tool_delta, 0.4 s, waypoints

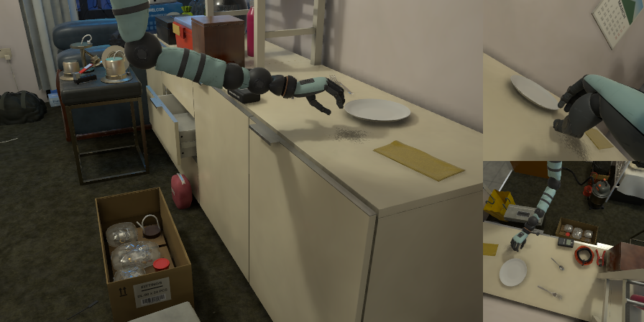R 265 444 1260, 64 77 2, 77 -64 2, 23, tips 15 27 125, 22 66 126, 5 66 125, -12 66 122, -32 67 110. Base. Camera 1228, 0 44 90, 100 1 0

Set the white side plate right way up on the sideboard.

R551513510500500500499t500500500i500500500m500499500r500500500l500500500 B500500500
